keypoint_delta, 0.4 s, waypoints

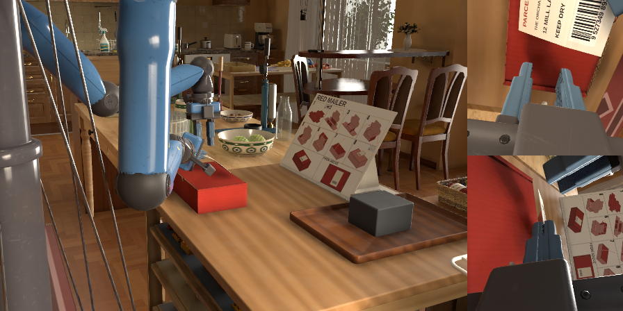R -92 380 1398, 28 30 91, 39 -90 18, 0. L -85 372 1500, 4 99 -9, -91 0 -42, 29. Base. Camera 1310, 0 27 96, 100 -1 0

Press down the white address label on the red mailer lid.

R498516497500499499497508498 L506504497502498495502499495 B500500500
